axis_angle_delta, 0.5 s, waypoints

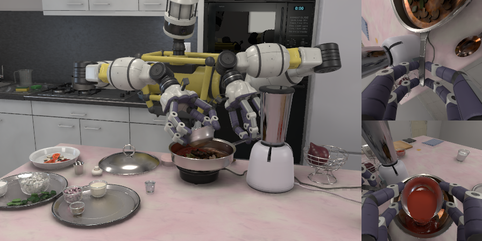R 771 388 172, 47 69 -55, 83 -56 1, 103, tips 30 -63 234, 29 66 235, -29 61 234, -29 -59 234. L 606 570 138, 34 50 -79, -57 -56 -60, 14, tips 29 20 234, 29 -20 234, -29 -19 234, -29 21 234. Camera 2072 859 600, -89 -37 -27, -39 92 1

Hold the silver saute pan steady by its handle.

right position: -0.1 -0.1 0.2; rotation: 0.91 -0.41 -0.02 2.2; gripper: 8.9; thumb: 0.0 1.4 -0.2; index: 0.0 -1.9 -0.2; middle: 0.0 -1.4 -0.2; ring: 0.0 1.2 -0.2
left position: 0.0 0.0 0.1; rotation: -0.67 0.71 -0.23 0.3; gripper: 0.0; thumb: 0.0 -0.9 -0.4; index: 0.0 1.3 -0.5; middle: 0.0 1.2 -0.5; ring: 0.0 -1.3 -0.5
